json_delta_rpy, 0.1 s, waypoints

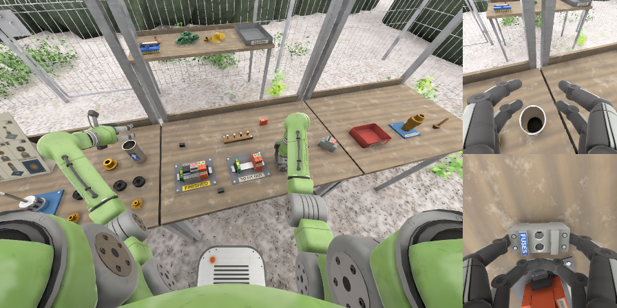R 541 -244 42, 0 0 -100, -100 5 0, 76, tips 18 -46 147, 18 46 147, -18 5 136, -18 -5 136. L 587 467 212, 82 -6 -57, -8 -100 -1, 54, tips 18 35 147, 18 -35 146, -18 -35 146, -18 35 147. Base. Head 0 54. Camera 106 1 707, 58 0 -81, 0 -100 0

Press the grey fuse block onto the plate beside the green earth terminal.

{"right": {"position": {"x": 0.1, "y": -0.5, "z": 6.4}, "rotation": {"roll": -0.5, "pitch": 0.4, "yaw": 0.0}, "grip": 0.49, "thumb": {"thumb_x": 0.0, "thumb_y": 57.8, "thumb_z": -24.0}, "index": {"index_x": 0.0, "index_y": -73.0, "index_z": -42.5}, "middle": {"middle_x": 0.0, "middle_y": -29.9, "middle_z": -19.7}, "ring": {"ring_x": 0.0, "ring_y": 29.9, "ring_z": -19.7}}, "left": {"position": {"x": -0.1, "y": 0.3, "z": -0.1}, "grip": 0.44, "thumb": {"thumb_x": 0.0, "thumb_y": 0.4, "thumb_z": 0.2}, "index": {"index_x": 0.0, "index_y": 0.3, "index_z": 0.0}, "middle": {"middle_x": 0.0, "middle_y": 1.3, "middle_z": -0.3}, "ring": {"ring_x": 0.0, "ring_y": 0.7, "ring_z": 0.1}}, "base": {"forward": 0.1, "left": 0.0, "turn_left": 0.0}, "head": {"pan": -0.9, "tilt": 0.1}}
